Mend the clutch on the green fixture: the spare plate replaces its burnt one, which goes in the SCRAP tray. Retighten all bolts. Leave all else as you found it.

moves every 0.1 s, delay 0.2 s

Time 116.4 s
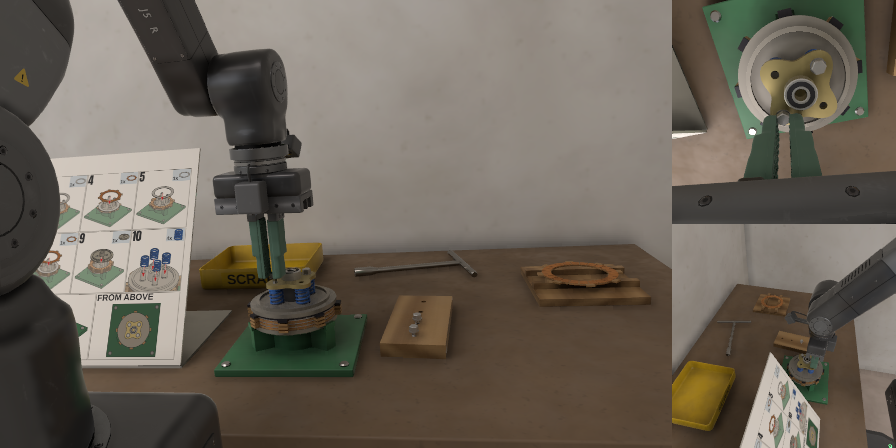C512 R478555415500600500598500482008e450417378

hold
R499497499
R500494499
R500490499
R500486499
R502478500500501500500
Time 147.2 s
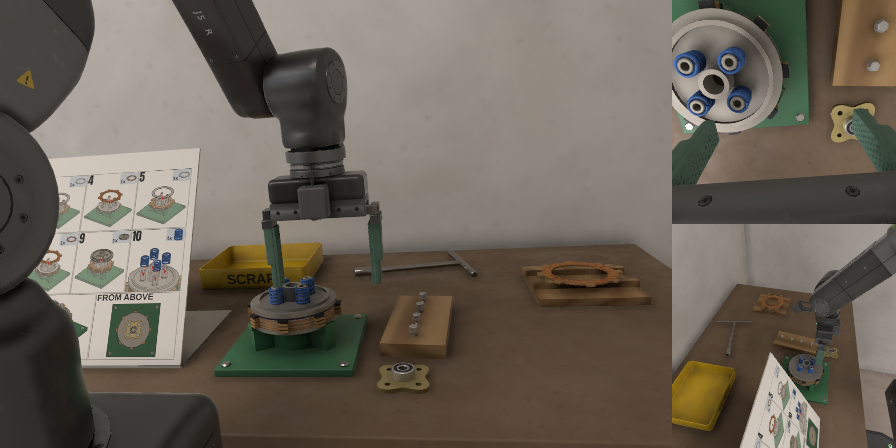C512 R491557412501600499599499484110e456419379

R490501510
hold
R499500500
hold
hold
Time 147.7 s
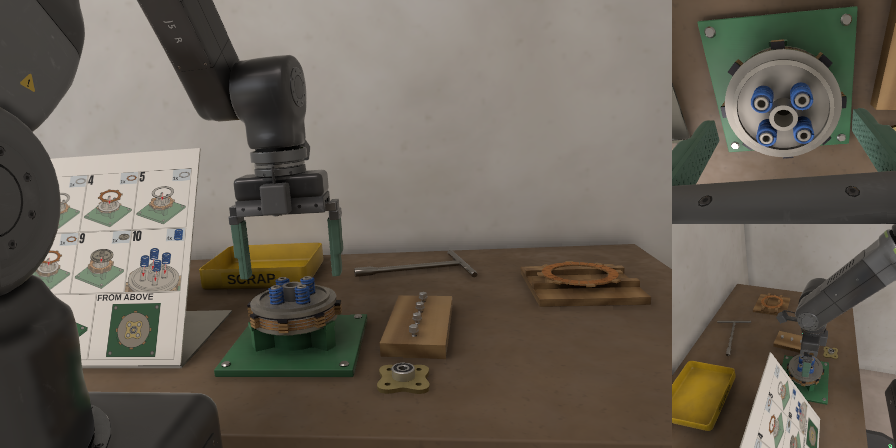C512 R483557420500600499599500484110e453419382

R500508499501500500500
R500516499
R500518499
R499514499
R499508499
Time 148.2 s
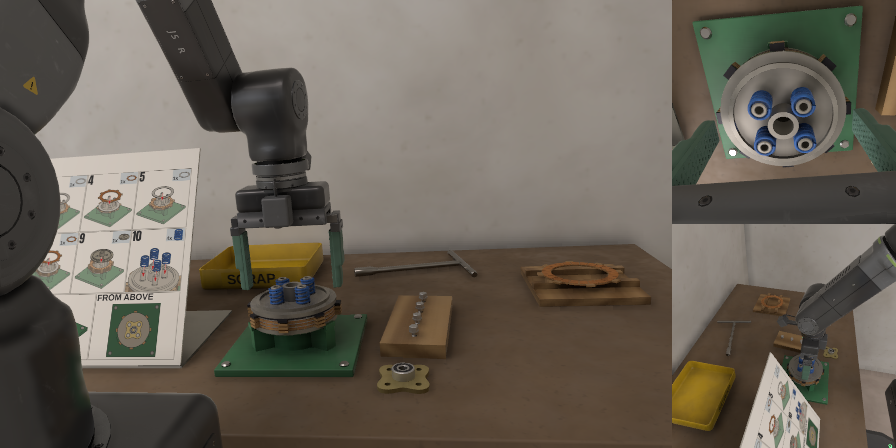C512 R483563419500600500599500484110e455422386

hold
hold
R500499499500500500478
hold
hold
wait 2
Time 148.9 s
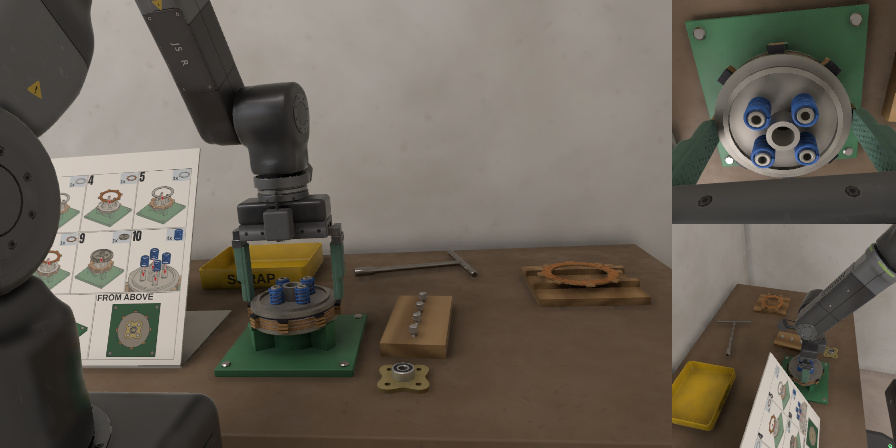C512 R483565419500600500599500484110e455423388

hold
R499498499
R499491499
R499483499500500500490
R500479499
R500480499
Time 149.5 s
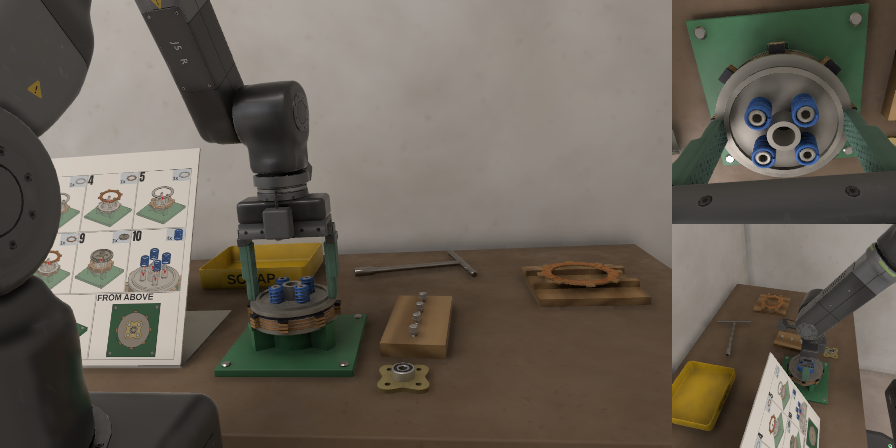C512 R483562419500600500599500484095e454421385

R500488499
R499496499
hold
hold
hold
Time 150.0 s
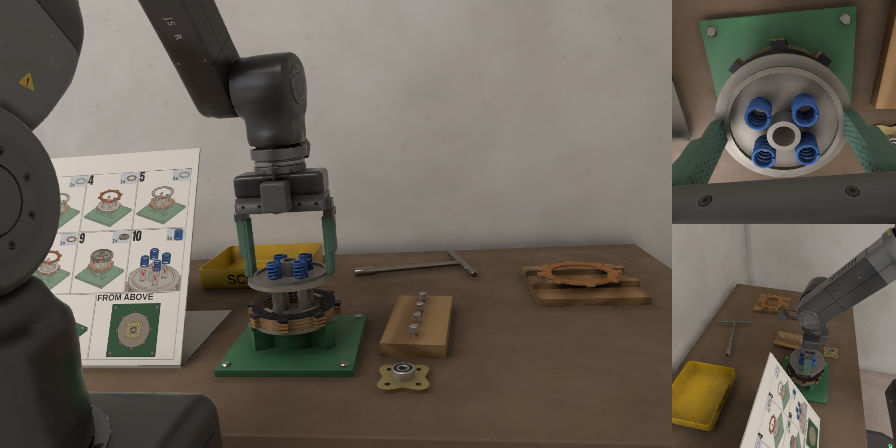C512 R483556419500600500599500484095e453419381

hold
R502495504
R504492511
R509493524
R513496535
R516499542
R516504544
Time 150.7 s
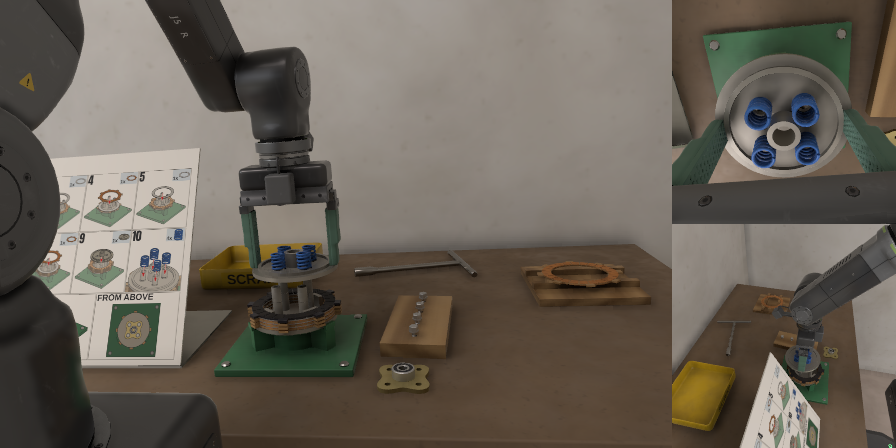C512 R486554427500600500599500484095e454421385

R515514542501500500500
R514523538
R512532531
R510537526
R508537522
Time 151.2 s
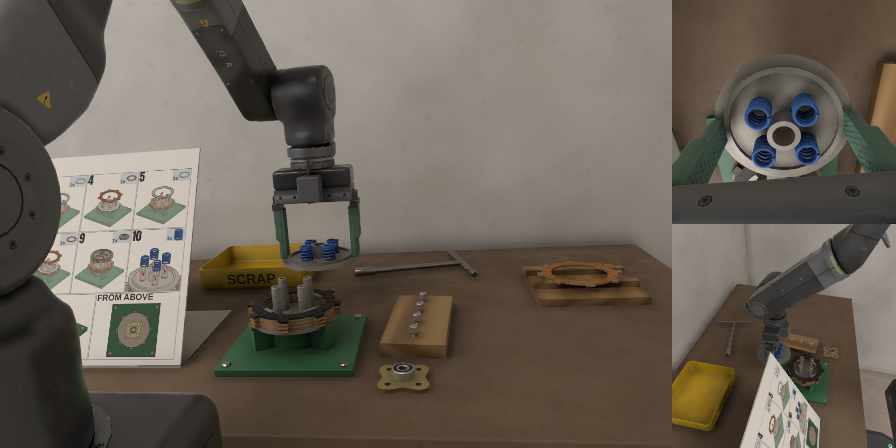C512 R494564451500600500599500484095e460435402

R507533519
R504523512
R502513505
R500505501
hold
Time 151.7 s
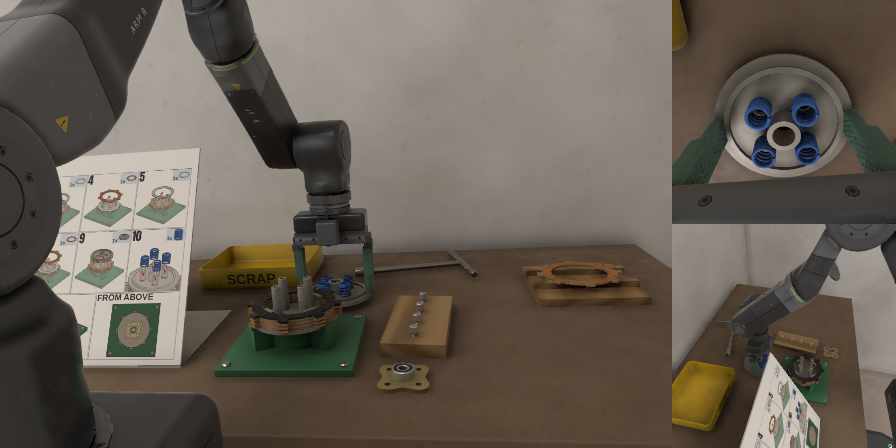C512 R497579460500600500599500484095e464448413

R499499499
hold
R499499499500500500515
hold
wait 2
R500498499
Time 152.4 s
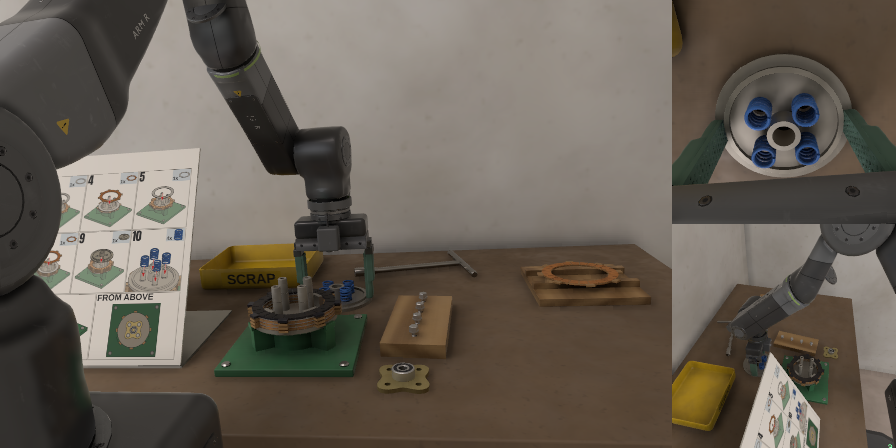C512 R497580461500600500599500484106e464448413

R500492499
R500483499
R499468496
R499457491500500500460
R498453481500500500460
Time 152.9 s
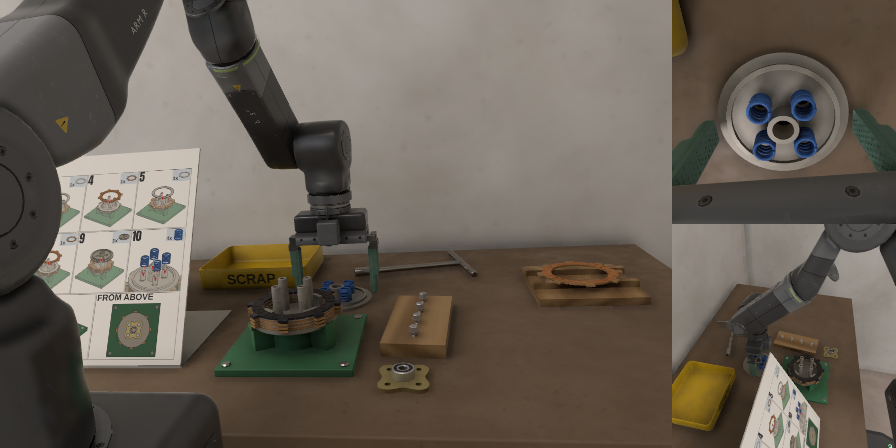C512 R497575460500600500599500484110e463444410

R497456470500500500460
R497462461500500500460
R497470455500500500460
R496479450499500500460
R496488447499500500460
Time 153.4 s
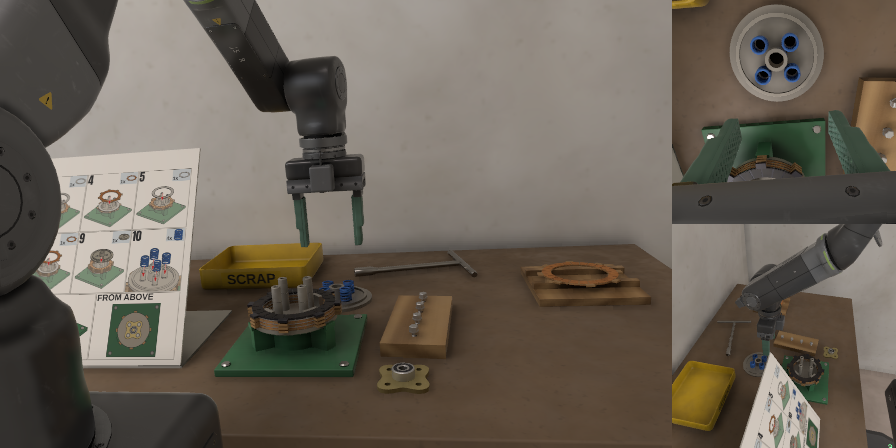C512 R497552446500600501599500484070e459426390

R496501449500501500460
R496513455500501500461
R497525469499500500500
R499532484
R500527494
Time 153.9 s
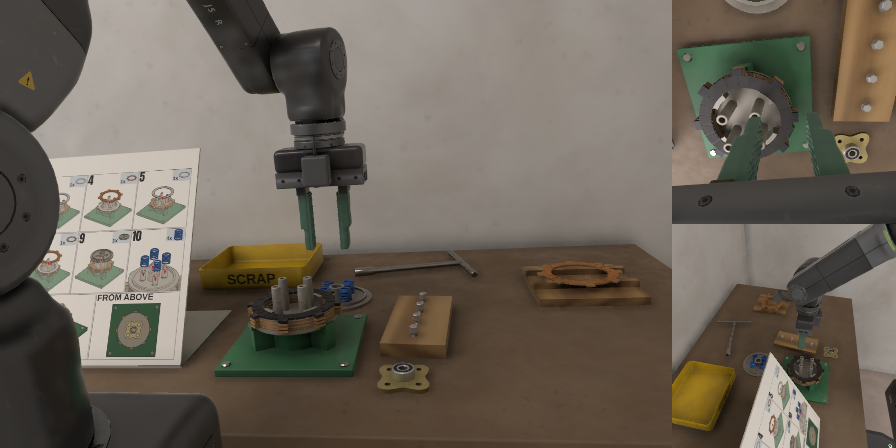C512 R496552420500600501599500483030e459420380

R499517497
R499507499
hold
hold
hold
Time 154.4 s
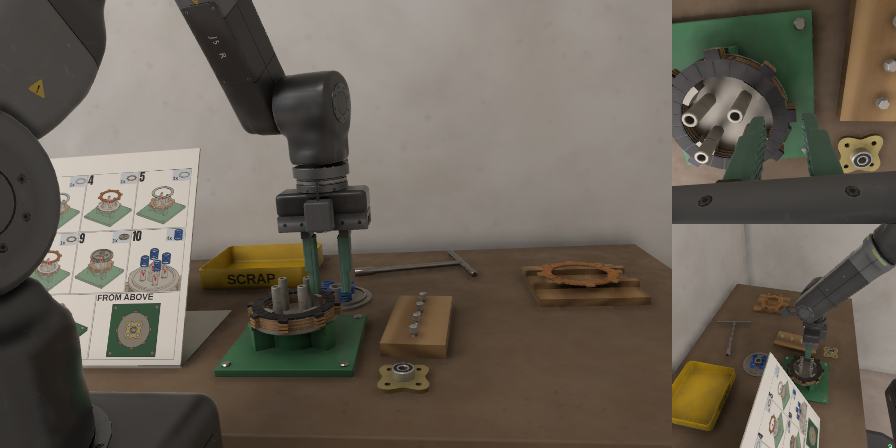C512 R496563417500600500599500484029e462424386

R499504499
R499508498
R499509499
R500507499
R499504499
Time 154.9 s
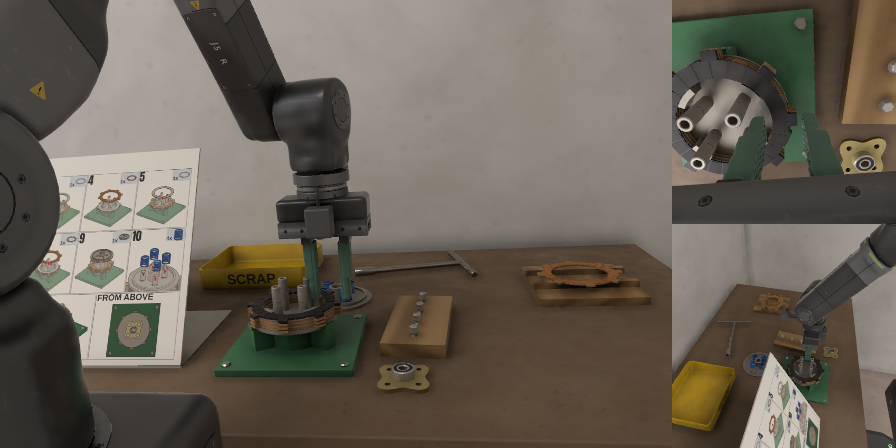C512 R496566417500600500599500484029e463425388

R499501499
hold
R500499499500500500488
hold
hold
hold
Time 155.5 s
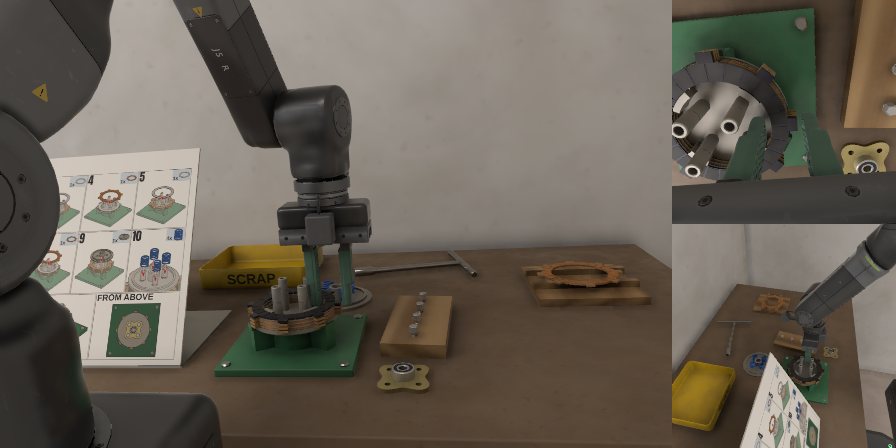C512 R496567417500600500599500484029e464426388

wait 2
R499499499500500500494
R498499500
R497499500
R497498500
R498497499
R498496499
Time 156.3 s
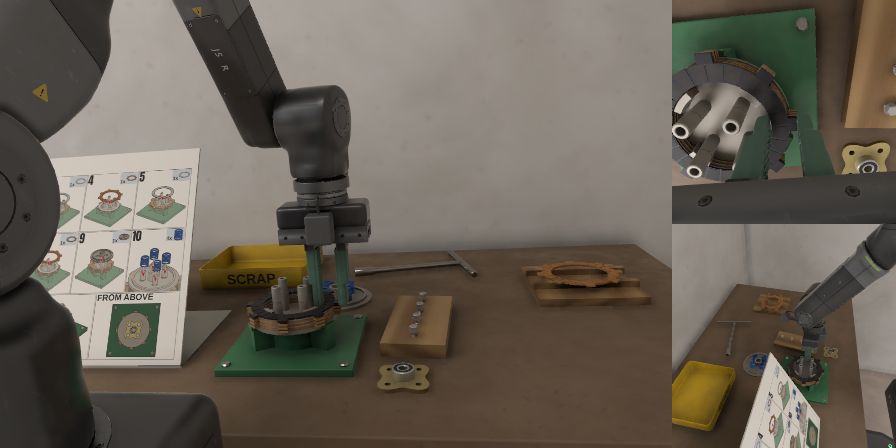C512 R495567417500600500599500484021e463426389

R498496499
R499495499
R499495499
R499496499
hold
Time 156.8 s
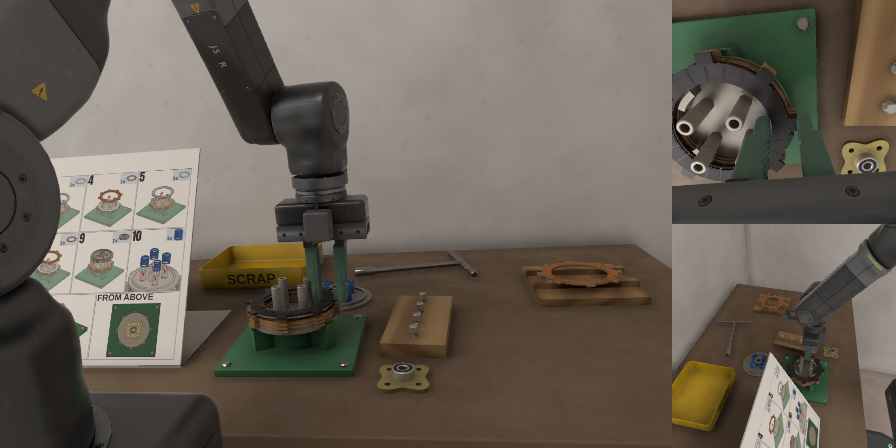C512 R495565417500600500599500484021e463425387

hold
hold
R500501499
R501503498
R501504499500501500500
R499503499
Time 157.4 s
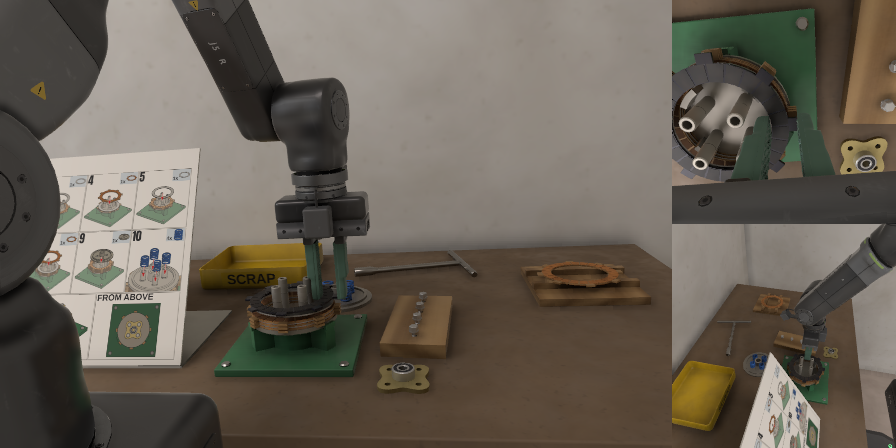C512 R495565417500600500599500484021e463425387

R497502500
R496500500
R497498499
R497497499
R497496499
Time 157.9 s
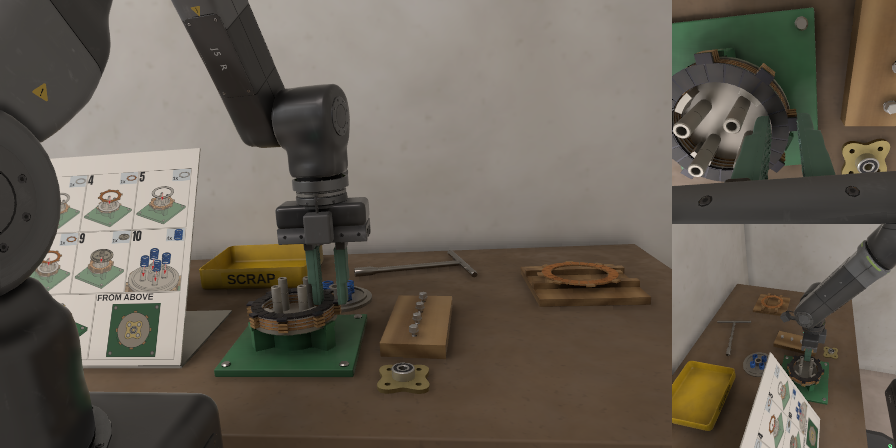C512 R495566417501600500598499483021e463426388

R498496499
R499496499
R500495499
hold
hold
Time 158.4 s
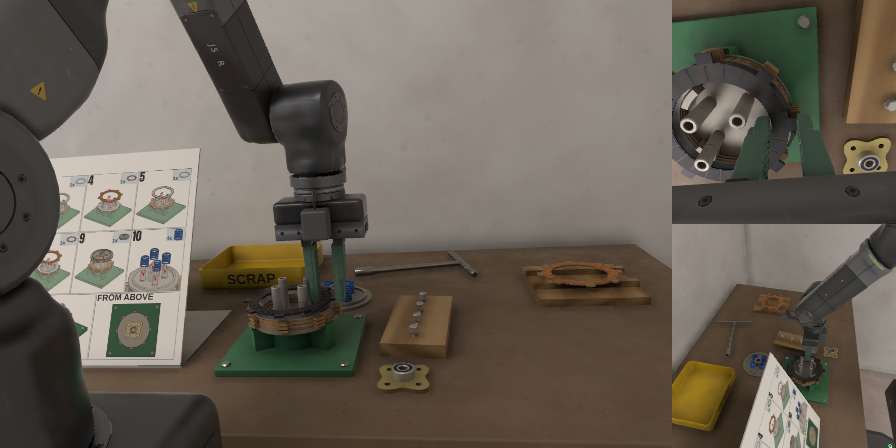C512 R495565417500600500598500483021e462424387

hold
R499491500
R499481500
R499468502
R500460508500499501500
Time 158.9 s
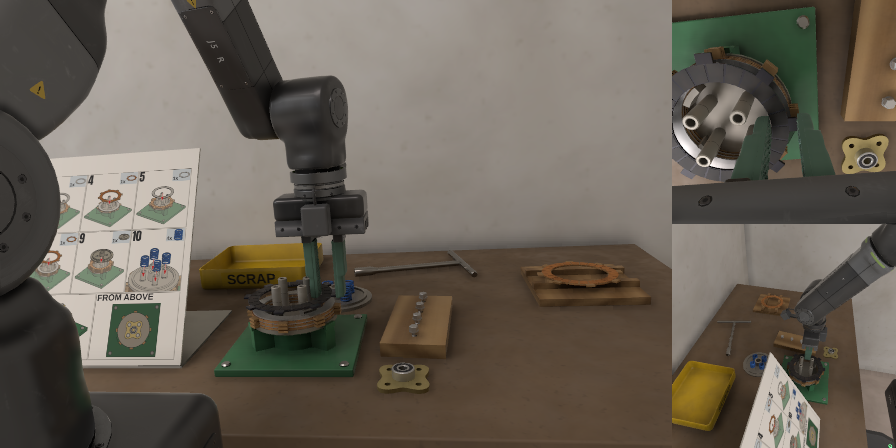C512 R495562417500600500598500483021e461422384

R500465523500497501500
R500477538500495500500
R500489549500494500500
R500497554500493500500
R499500556500493500500
